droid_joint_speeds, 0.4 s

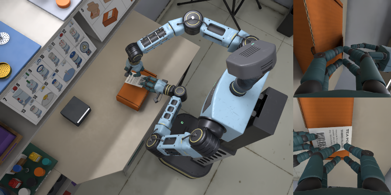R joints 87 9 -105 67 93 -75 56, 527 -21 133, -1 0 -100, 100 3 -1, 6, tips 18 -11 131, 19 11 131, -19 11 131, -19 -12 131. L joints 34 18 -91 104 143 89 94, 452 -1 113, 94 2 -34, 34 1 94, 0, tips 19 8 130, 19 -4 130, -19 -5 130, -19 7 130. Torso joints 829. Base. Camera 225 529 1491, 12 -31 -94, -88 -48 5

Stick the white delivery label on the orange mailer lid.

[-0.19, -0.14, -0.04, -0.23, -0.09, 0.12, -0.05, 0.94, 0.000, 0.000, 0.000, 0.000, 0.000, 0.000, 0.000, 0.000, 0.000, 0.000, 0.000, 0.000, 0.00, 0.00, 0.00, 0.00, 0.00, 0.00, 0.00, 1.00, 0.000, 0.000, 0.000, 0.000, 0.000, 0.000, 0.000, 0.000, 0.000, 0.000, 0.000, 0.000, 0.000, 0.000, 0.000, 0.000]
